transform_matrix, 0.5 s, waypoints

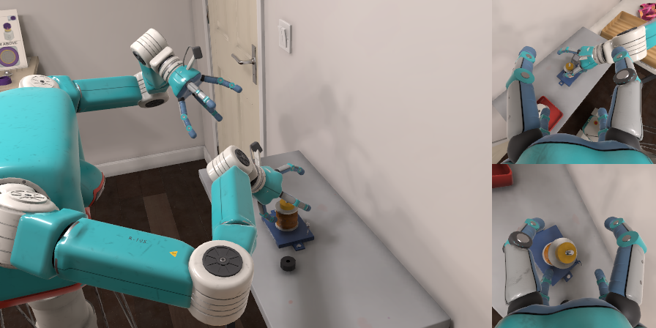R 562 -102 104, 70 28 -66, 35 -93 -2, 110, tips 0 -61 124, 62 0 123, 0 63 123, -63 0 124. L 438 27 285, 51 -63 -58, -28 -76 58, 126, tips 0 72 123, 73 0 123, 0 -72 123, -73 0 123. Base. Camera 211 -918 711, 26 82 -51, 95 -32 -4
right matrix: 0.622 0.354 0.698 0.562 0.220 -0.935 0.278 -0.102 0.752 -0.020 -0.659 0.104; gripper: 0.110; thumb: 0.000 -0.061 0.124; index: 0.062 0.000 0.123; middle: 0.000 0.063 0.123; ring: -0.063 0.000 0.124
left matrix: 0.810 -0.281 0.515 0.438 0.137 -0.762 -0.632 0.027 0.570 0.583 -0.579 0.285; gripper: 0.126; thumb: 0.000 0.072 0.123; index: 0.073 0.000 0.123; middle: 0.000 -0.072 0.123; ring: -0.073 0.000 0.123
base: 0.000 0.000 0.000

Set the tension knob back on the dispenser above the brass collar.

right matrix: 0.839 0.436 0.326 0.532 0.404 -0.900 0.162 -0.183 0.364 -0.004 -0.932 0.114; gripper: 0.081; thumb: 0.000 -0.050 0.124; index: 0.040 0.000 0.123; middle: 0.000 0.041 0.123; ring: -0.042 0.000 0.123
left matrix: 0.810 -0.282 0.515 0.438 0.137 -0.762 -0.632 0.027 0.571 0.583 -0.579 0.285; index: 0.072 0.000 0.123; middle: 0.000 -0.073 0.123; ring: -0.072 0.000 0.123
